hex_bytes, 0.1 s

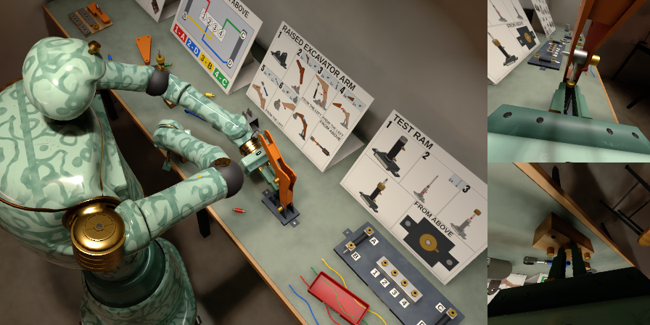R -219 1205 860, -4 86 51, -100 0 -8, 13. L 101 1153 667, 58 28 -76, -80 0 -60, 14. Base. Camera 1267, 0 84 54, 100 0 0

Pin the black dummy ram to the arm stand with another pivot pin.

7B97F3786800800800FFF800800800800800800FFF800800800
